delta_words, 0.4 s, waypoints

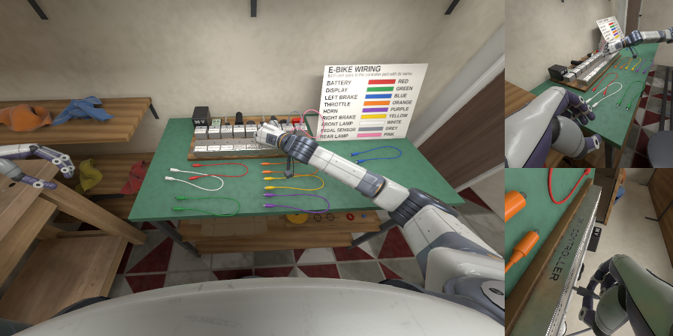R 54 454 531, 4 44 90, -99 -10 9, 1, tips 18 35 106, 19 56 108, 6 45 63, -11 43 56, -22 42 51. L -495 355 241, 50 84 -22, -61 15 -78, 24, tips 15 -28 124, 21 -66 125, 4 -66 125, -12 -67 122, -27 -69 109. Base. Camera 539, 0 79 61, 100 0 0

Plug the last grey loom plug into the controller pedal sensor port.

R down 7 tipaway 0 close 1t503519489i504482488m500499500r500500500l500500500 L right 0 close 1t500500500i500500499m500501500r500500500l500500500 B500500500
